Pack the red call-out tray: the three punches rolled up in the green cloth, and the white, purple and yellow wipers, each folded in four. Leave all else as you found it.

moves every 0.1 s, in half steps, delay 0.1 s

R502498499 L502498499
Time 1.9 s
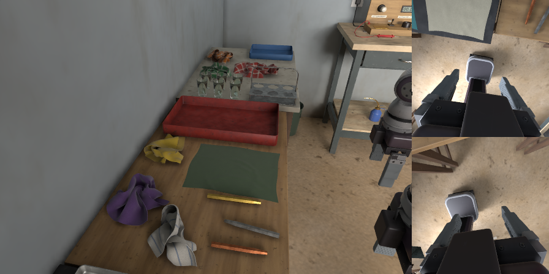C533 R607616388501600500525500597094e632497367 L564599305501600499525501597094e602490278

B501498500
B505493500
B510486500
L500500503 B516479500
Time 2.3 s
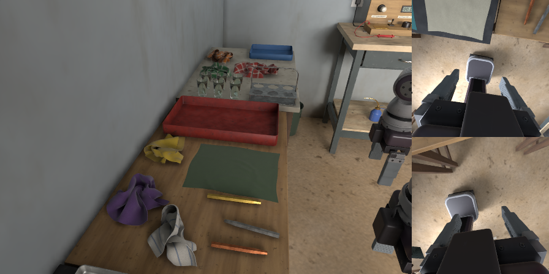C533 R606616388501600500525500597094e631497369 L564599305501600499525501597094e601490279

B521472500
B525466500
B529460500
B532455500
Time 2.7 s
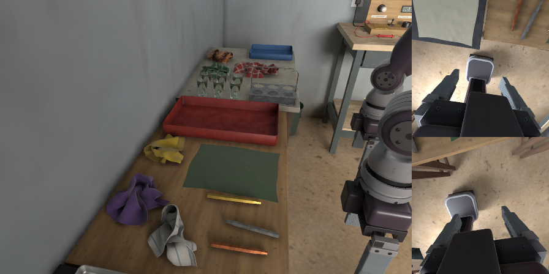C533 R600616404501600500525500597094e626497382 L557599321501600499525501597094e596490292

B535452500
B538448500
B540445500
B541443500
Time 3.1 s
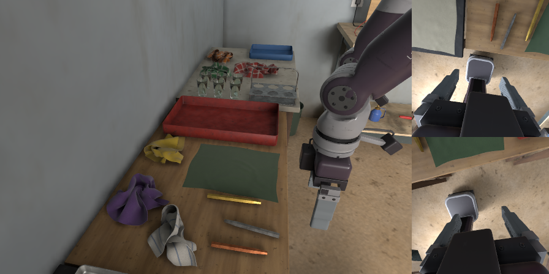C533 R590616429501600500525500597094e616497406 L548599346501600499525501597094e587490316

B542442499
B542443499
B541444500
B540446500
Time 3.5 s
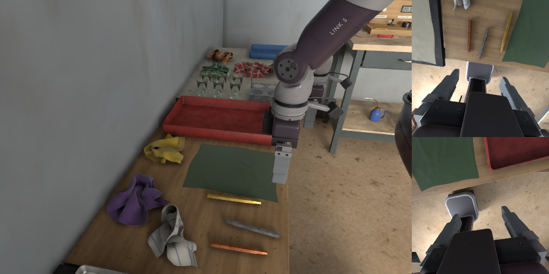C533 R579617458501600500526500597094e606497434 L537599375501600499525501597094e576490345

B537449500
B535452500
B531457500
B527463500
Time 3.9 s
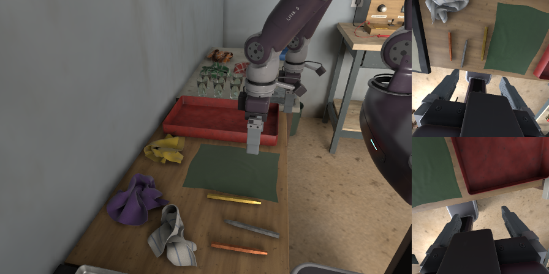C533 R571617480501600500526500597094e596497460 L528599397501600499525501597094e566490370

B523468500
R503496493 B519474500
B514481500
B509489500
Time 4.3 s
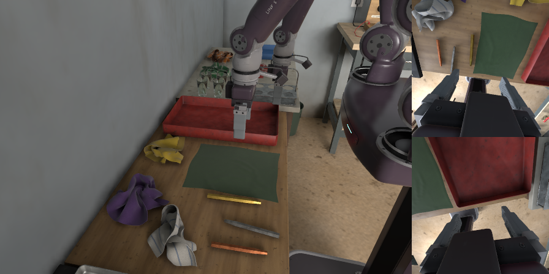C533 R564617498501600499526500597094e589497476 L521599415501600499525501597094e559490387

B504495500
hold
hold
hold
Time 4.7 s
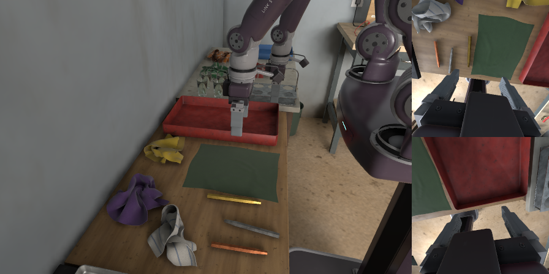C533 R563616500501600500526500597094e588497480 L520599417501600499525501597094e558490390

hold
hold
hold
hold
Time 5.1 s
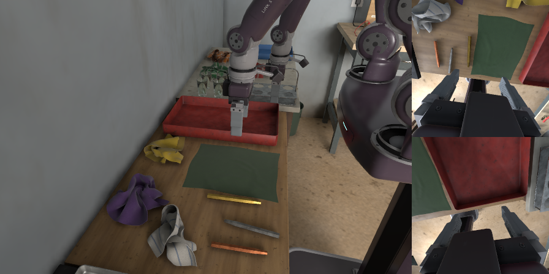C533 R563617500501600500526500597094e588497480 L520599417501600499525501597094e558490390

E502501
E519505
E546513
E571521
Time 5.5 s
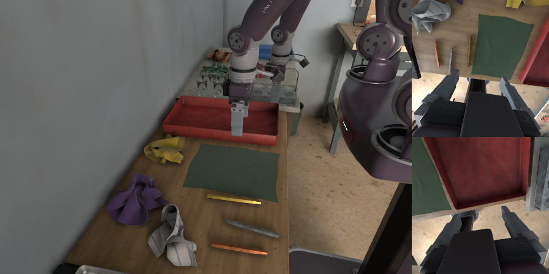C533 R563616500501600500526500597094e588497480 L520599417501600499525501597094e558490390

E578523
E562518
hold
hold
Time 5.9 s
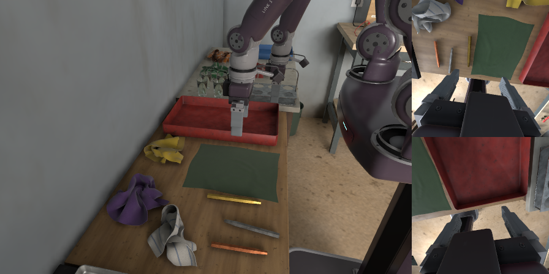C533 R563616500501600500526500597094e588497480 L520599417501600499525501597094e558490390

hold
hold
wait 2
L501500498500500500497
L501508496
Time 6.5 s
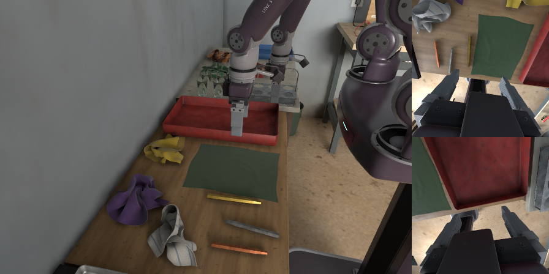C533 R563616500501600500526500597094e588497480 L520599417501600499525501597094e558490390

L499518490500498500489
L498536484
L497550480501498502489
L497564474501496502500
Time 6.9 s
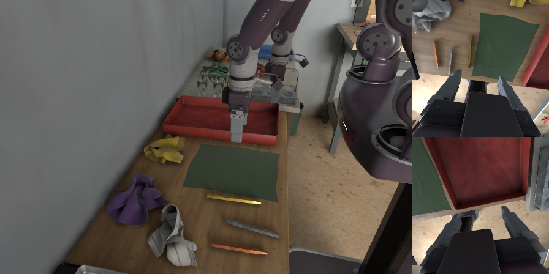C533 R563616500501600500526500597094e588497480 L520605415501600499524501597072e555492391

L496574470501496502490
L496578468501496502500
L496578468501496502489
L496578468501496502500
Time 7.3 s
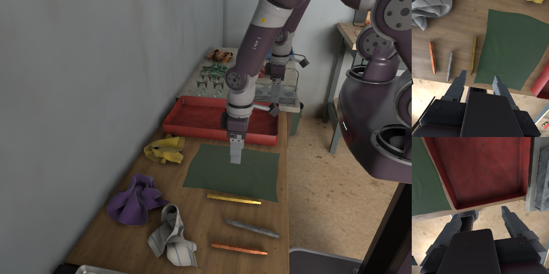C533 R563616500501600500526500597094e588497480 L519619410501600499522501598062e548501393

L496576470502496501492
L497568472501496502500
L496558476501496502497
L498542484
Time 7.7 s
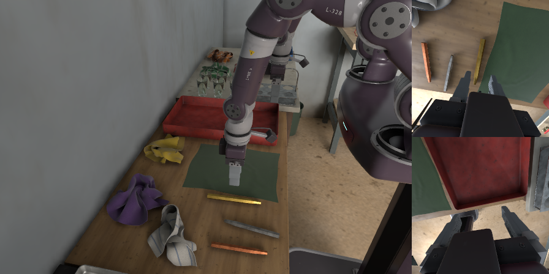C533 R563616500501600500526500597094e588497480 L518636404501600499519500598043e539513393

L501526487
hold
L501502498
hold
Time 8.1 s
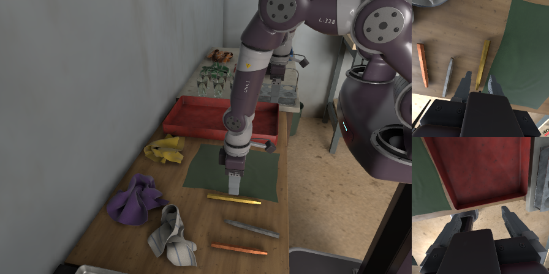C533 R563616500501600500526500597094e588497480 L517642401500600500518500598040e536518393

L501498498500498500500
L501498498
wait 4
L502496499
hold
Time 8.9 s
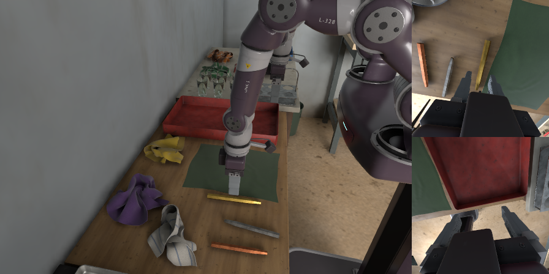C533 R563616500501600500526500597094e588497480 L517642401500600500517500599040e536518393

L501498498
hold
hold
L502512499500502500497
L501526502500502500492
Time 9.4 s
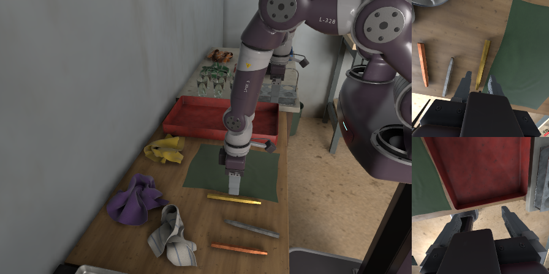C533 R563616500501600500526500597094e588497480 L517642401500600500517500599040e536518392

L499540502
L499548502
L499544502501502502500
L501532502
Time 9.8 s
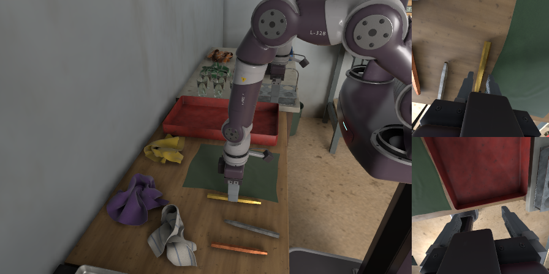C533 R563616500501600500526500597094e588497480 L517651402501600500518500598032e533525394

L502516499
L502504499500500500497
hold
hold
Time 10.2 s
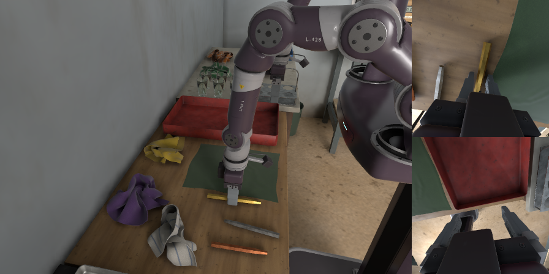C533 R563616500501600500526500597094e588497480 L517655402500600500519500598029e532530395

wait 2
L501500498
L501504498
L499506498
L500506500
L502506499502500501500
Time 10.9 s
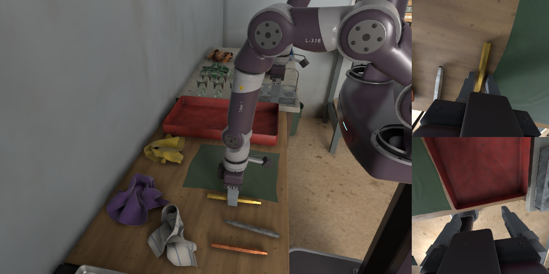C533 R563616500501600500526500597094e588497480 L517656402500600500519500598029e532531395

L501506498
L501508498
L502498499
hold
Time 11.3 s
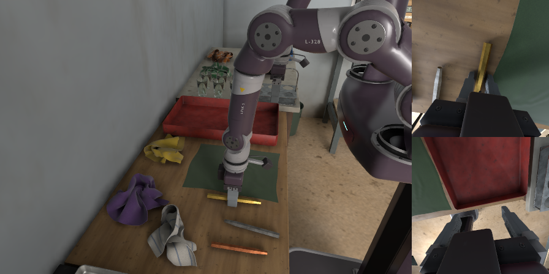C533 R563616500501600500526500597094e588497480 L517657402500600500519500598029e532531395

hold
L501498498500500500500
hold
hold
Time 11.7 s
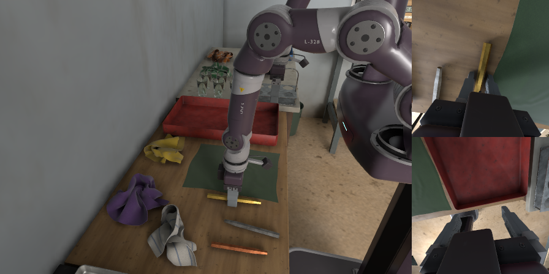C533 R563616500501600500526500597094e588497480 L517657402500600500519500598029e532531395

L500498500500500500471
hold
hold
hold
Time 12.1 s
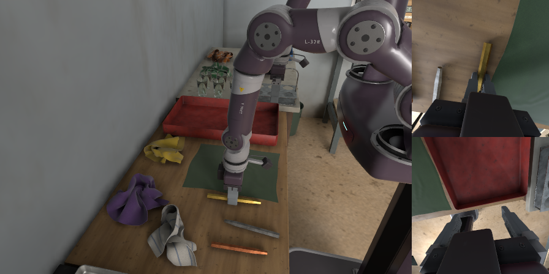C533 R563616500501600500526500597094e588497480 L517657402500600500519500598016e532531395

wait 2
L501492498
L501482498
L502472499500502500500
L505466503500506500500
L504464509500512500500
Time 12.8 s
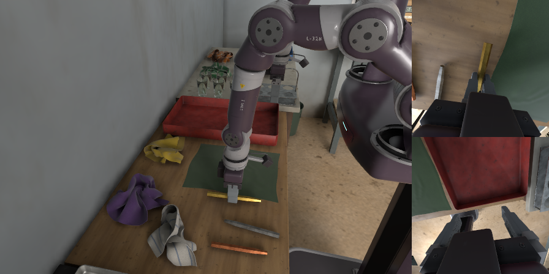C533 R563616500501600500526500597094e588497480 L517654402500600500519500598015e533528395

L506468515500518500500
L508480521500524500500
L509490525500530500500
L509496527500534500500
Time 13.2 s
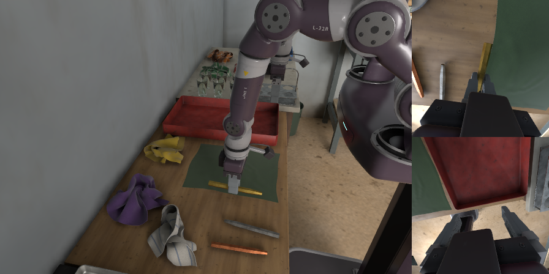C533 R563616500501600500526500597094e588497480 L518648406500600500532500595015e535523396

L509498527500534500500
L510498529500534500500
L510498529500534500500
L511498526500534500500
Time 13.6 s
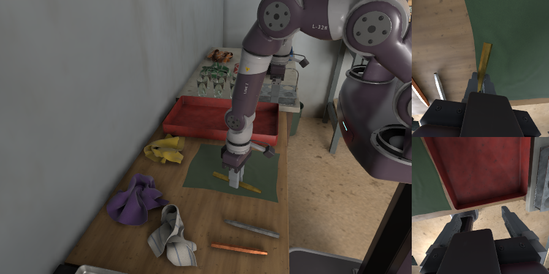C533 R563616500501600500526500597094e588497480 L519648412500600500555500584015e538523401

L511496526502534501500
L509496527502534501500
L510496529500534500500
L509498527500534500500
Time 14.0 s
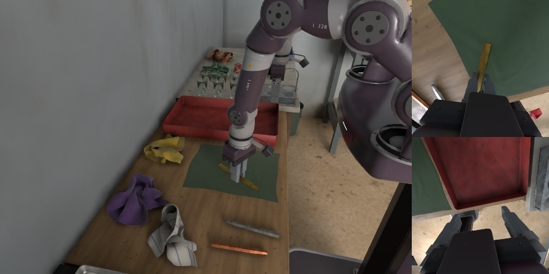C533 R563616500501600500526500597094e588497480 L521648418500600500574500567015e540524404

L509498527500536500500
L509496527500534500500
L510496529500534500500
L510498529501534502500
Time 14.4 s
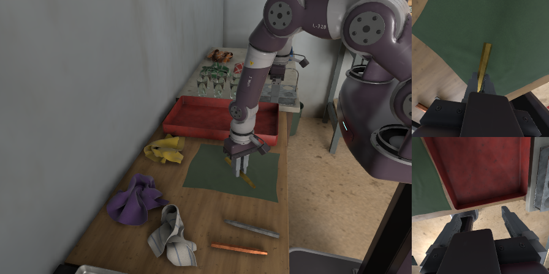C533 R563617500501600500526500597094e588497480 L523648423500600500588500548015e542525408

L511498526502534501500
L509496527502534499500
L509496527500536500500
L509496527500534500500
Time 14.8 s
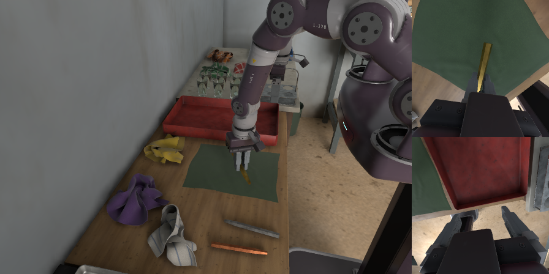C533 R563617500501600500526500597094e588497480 L525648430500600500597500524015e545525412

L509498527500534500500
L509498527500534500500
L510500524501530502500
L508508521502526501500
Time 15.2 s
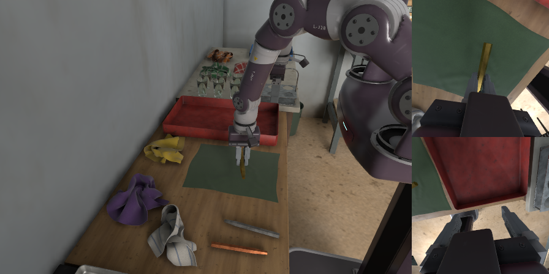C533 R563617500501600500526500597094e588497480 L526648436500600500600500497015e547527415

L505514513502520499500
L504520507500512500500
L503522503
L502516501
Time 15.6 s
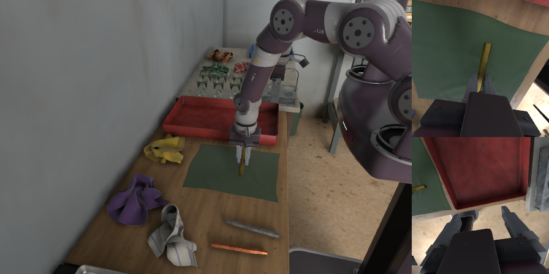C533 R563616500501600500526500597094e588497480 L528651440500600500598500479015e548530418

L500510500
hold
L501500496502502499500
hold
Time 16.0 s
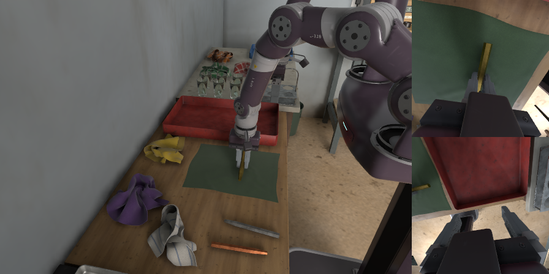C533 R563617500501600500526500597094e588497480 L528654441500600500598500479015e547533418

L501496498500500500500
hold
hold
hold
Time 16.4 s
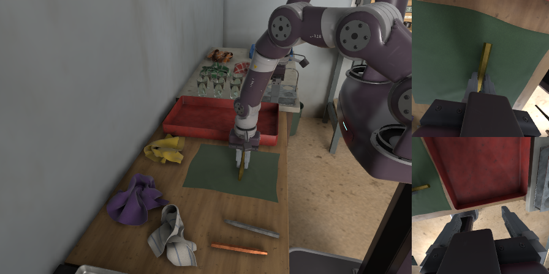C533 R563617500501600500526500597094e588497480 L528654440500600500598500478015e547533418

L501502498
L501504498
L502504499
L502504499
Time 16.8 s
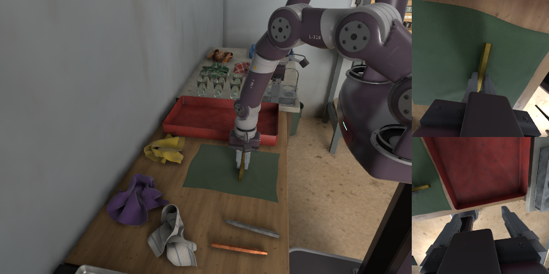C533 R563617500501600500526500597094e588497480 L528655440500600500598500478015e547534418

L501506498
L501506498
L501504498
L501498498
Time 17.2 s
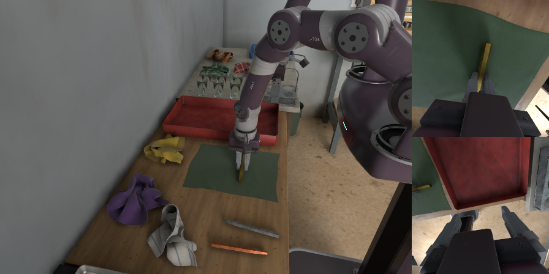C533 R563616500501600500526500597094e588497480 L528657441500600500598500478015e547535419

hold
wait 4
L501498498500500500514
L501498498500500500511
hold
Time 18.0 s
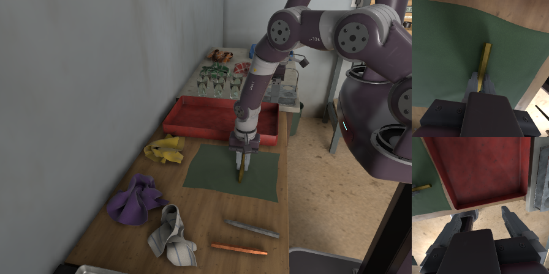C533 R563617500501600500526500597094e588497480 L528657441500600500598500478026e547535419

hold
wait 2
L502490499
L501482498
L501472496500498500500
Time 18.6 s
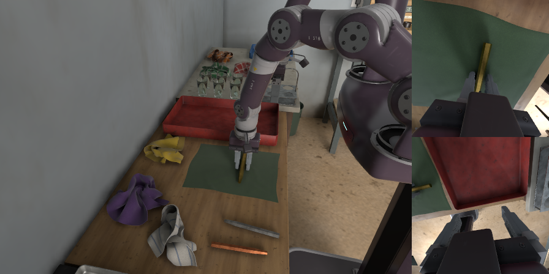C533 R563617500501600500526500597094e588497480 L528655441500600500598500478026e547535419

L499464490500494500500
L501462479500488500500
L502468468500482500500
L503480458500476500500
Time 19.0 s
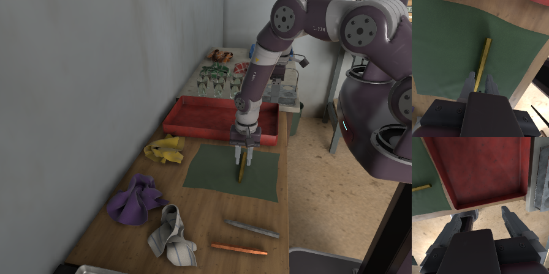C533 R563617500501600500526500597094e588497480 L528648438500600500599500485026e548528416

L501492448500470500500
L502496444498466499500
L503498441498464499503
L503498441500464500500
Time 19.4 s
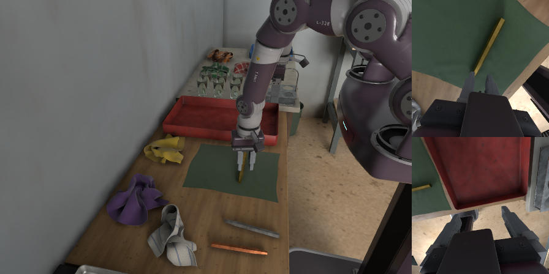C533 R563617500501600500526500597094e588497480 L528647428500600500600500504026e546524411

L503500439500464500500
L503498439500464500500
L503498439500464500500
L501498442500466500500
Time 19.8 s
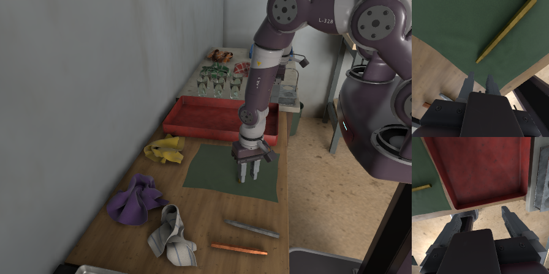C533 R563617500501600500526500597094e588497480 L528646414500600500594500535029e543521405

L503500441498466501500
L503498441498464501500
L503498441500464500503
L501498442500464500500
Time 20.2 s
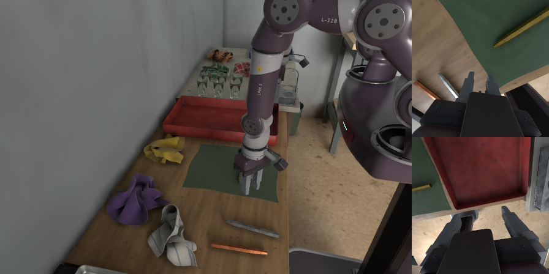C533 R563617500501600500526500597094e588497480 L529646404500600500583500555029e540520397

Re502500499 L501500440500464500500e476496463
L503500439500466500500
L503498441500464500500
L503498441500464500500
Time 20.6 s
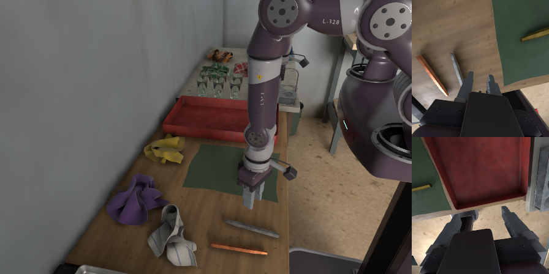C533 R563617500501600500526500597094e588497480 L529646389500600500563500578032e535519389

L504500443500466500500
L503504448500470500500
L501508456498474501500
L502514468498480501500
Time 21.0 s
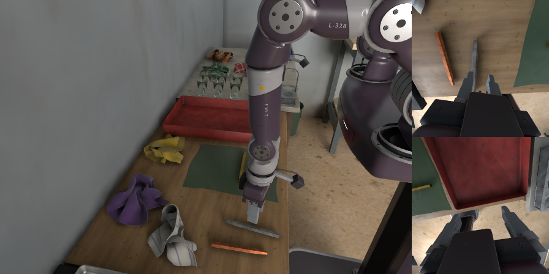C533 R563616500501600500526500597094e588497480 L530647378500600501542499591032e532519379

L501518481500488500500
L502516491
L501512498
L502506499498500501500
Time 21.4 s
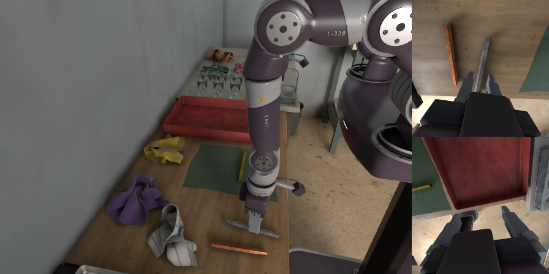C533 R563616500501600500526500597094e588497480 L530651375500600500535500594032e530523375

hold
hold
hold
L500504500
L500508500
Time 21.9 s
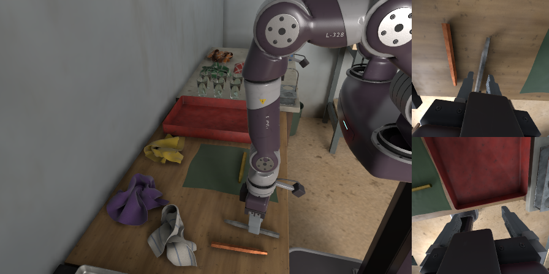C533 R563616500501600500526500597094e588497480 L530651375500600500535500594032e530524375

L501514502
L502520501502498499500
L500518500
L500512500
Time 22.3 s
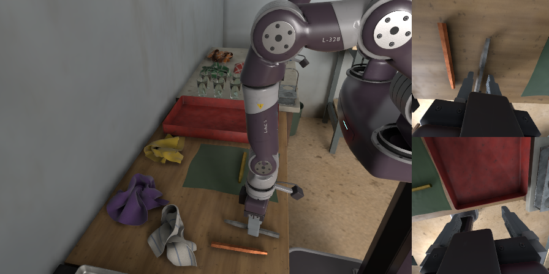C533 R563616500501600500526500597094e588497480 L530655375500600500535500594032e529527375

hold
L502500499
hold
hold
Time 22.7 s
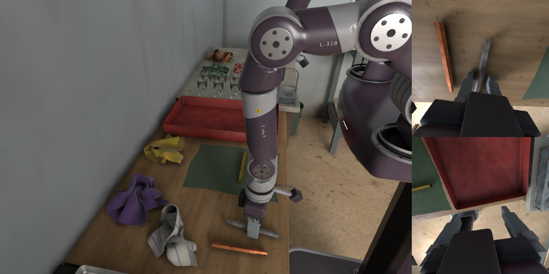C533 R563616500501600500526500597094e588497480 L529656375500600500534500594032e528529375

L502498499500500500468
hold
hold
hold
hold
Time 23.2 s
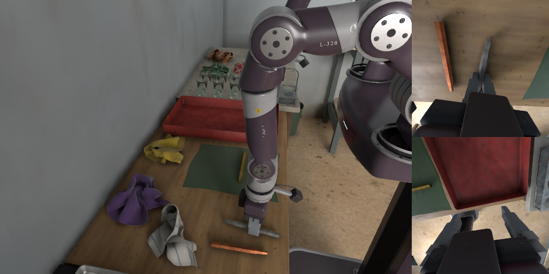C533 R563616500501600500526500597094e588497480 L530656375500600500534500594014e528529375

hold
L502492499
L502482499
L501470502501502502500
L502464506500504500500
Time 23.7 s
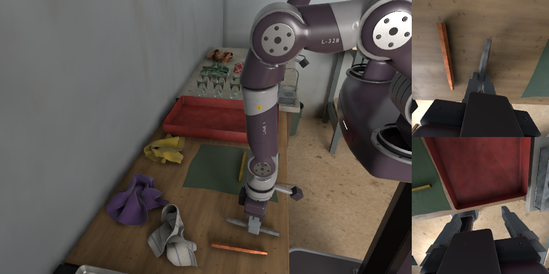C533 R563616500501600500526500597094e588497480 L529654375500600500534500594014e529527375

L504464515500510500500
L505470526500518500500
L504480538500526500500
L506490546500532500500
